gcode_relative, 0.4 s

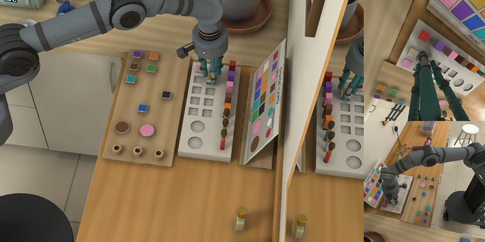R 751 35 56, 10 2 -99, 71 -70 6, 31. Base. Camera 237 -1028 1477, 21 54 -82, 94 -35 1

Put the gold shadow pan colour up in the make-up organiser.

G91 G1 X-0.2 Y-0.1 Z-8.7 A0.0 B0.0 C0.0 S25.8
